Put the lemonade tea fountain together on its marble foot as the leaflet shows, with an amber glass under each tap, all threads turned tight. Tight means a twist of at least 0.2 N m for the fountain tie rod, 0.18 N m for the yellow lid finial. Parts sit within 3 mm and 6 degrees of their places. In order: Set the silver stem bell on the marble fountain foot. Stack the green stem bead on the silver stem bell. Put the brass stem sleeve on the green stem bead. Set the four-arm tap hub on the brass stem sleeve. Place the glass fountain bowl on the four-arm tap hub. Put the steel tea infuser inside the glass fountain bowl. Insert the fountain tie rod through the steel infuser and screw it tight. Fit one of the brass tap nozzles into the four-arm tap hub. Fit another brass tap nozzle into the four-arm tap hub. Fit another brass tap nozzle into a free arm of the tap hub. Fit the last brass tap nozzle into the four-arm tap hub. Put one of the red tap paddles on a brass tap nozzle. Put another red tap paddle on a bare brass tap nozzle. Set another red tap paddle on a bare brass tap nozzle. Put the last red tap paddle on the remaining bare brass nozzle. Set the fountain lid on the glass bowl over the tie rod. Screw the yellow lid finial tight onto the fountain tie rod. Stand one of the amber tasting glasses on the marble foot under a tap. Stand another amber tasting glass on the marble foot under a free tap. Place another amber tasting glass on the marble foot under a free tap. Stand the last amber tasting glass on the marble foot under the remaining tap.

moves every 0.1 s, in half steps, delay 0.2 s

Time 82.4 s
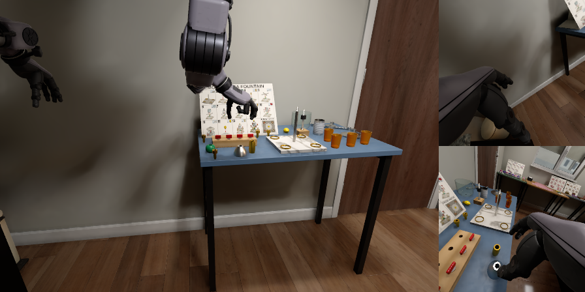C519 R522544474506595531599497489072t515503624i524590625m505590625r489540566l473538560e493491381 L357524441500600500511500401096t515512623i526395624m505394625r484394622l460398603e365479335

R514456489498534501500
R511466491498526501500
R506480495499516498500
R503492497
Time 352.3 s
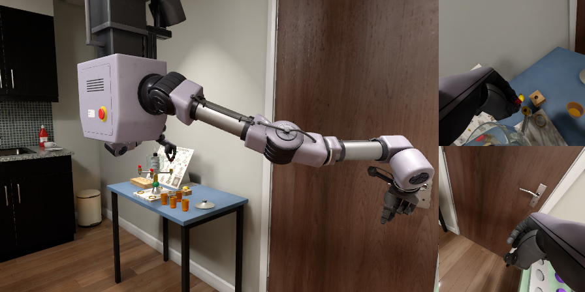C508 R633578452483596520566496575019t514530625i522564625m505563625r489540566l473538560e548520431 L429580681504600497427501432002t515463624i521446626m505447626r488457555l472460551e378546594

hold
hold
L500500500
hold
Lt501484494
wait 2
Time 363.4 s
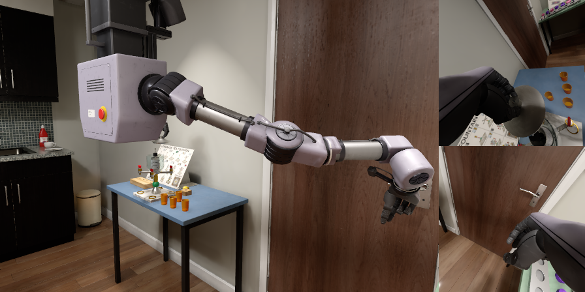C508 R633579452483596521566496575019t514530625i522564625m505563625r489540566l473538560e548520431 L414541676502600501400502499016t514470624i522437626m505440625r488458556l472460551e366522607

L478532514
L494522504
hold
hold
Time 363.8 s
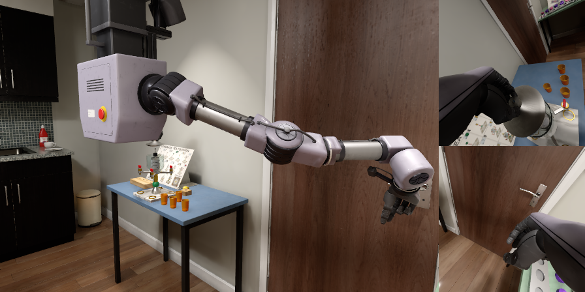C508 R633579452483596520566496575019t514530625i522564625m505563625r489540566l473538560e548520431 L405546681503600500400503499016t514470624i522437626m505440625r488458556l472460551e366520608

hold
Lt503478493i499514495r500499500l500499500
hold
hold
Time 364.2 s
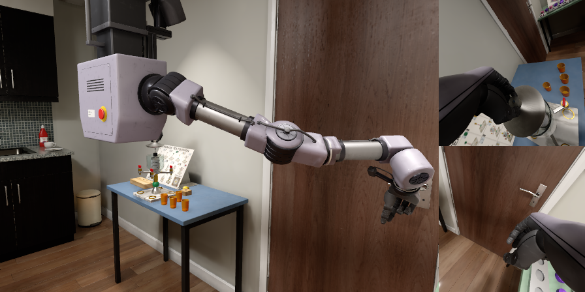C508 R633578452483596520566496575019t514530625i522564625m505563625r489540566l473538560e548520431 L404548681502600501400502499016t514470624i522437626m505440625r488458556l472460551e366520607

L500510502498500500500
L500522502496500500500
L502532502496500500500
L502532502496500502500
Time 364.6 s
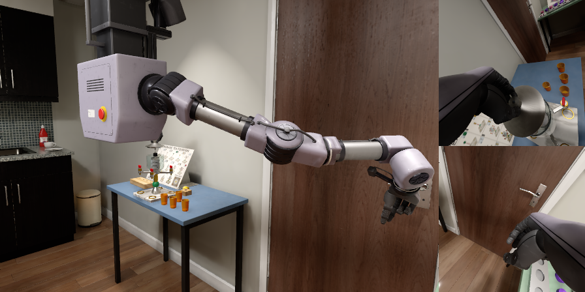C508 R633579452483596520566496575019t514530625i522564625m505563625r489540566l473538560e548520431 L404549681502600500400502499016t514470624i522437625m505441625r488457556l472460551e367520607

L502522500
hold
hold
hold
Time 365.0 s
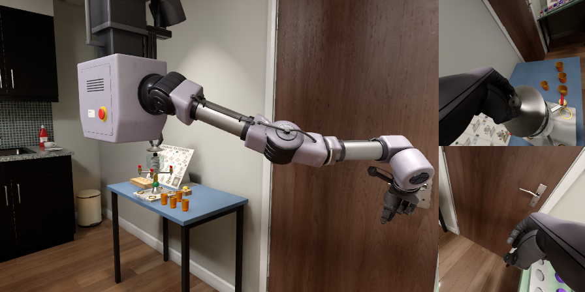C508 R633578452483596520566496575019t514530625i522564625m505563625r489540566l473538560e548520431 L405555681501600497400501499016t514470624i522437625m505441625r488457556l472460551e369522608

hold
Li499514495m500508497
L500502500
L500506500
L500510500
L500512502
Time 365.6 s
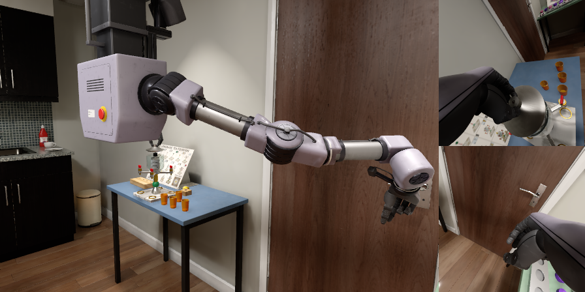C508 R633578452483596520566496575019t514530625i522564625m505563625r489540566l473538560e548520431 L405555681501600497400501499016t514470624i522437625m505440625r488457556l472460551e369522607

L500512502
L500510500
L500510500
L500510500
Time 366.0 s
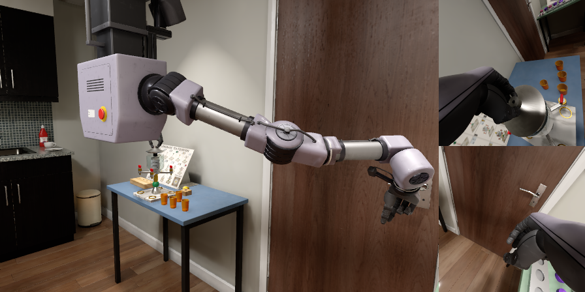C508 R633578452483596520566496575019t514530625i522564625m505563625r489540566l473538560e548520431 L405557682501600497400501499016t514470624i522437625m505440625r488457556l472460551e370522607

L500512500
L500512500
L500512500
L500510500
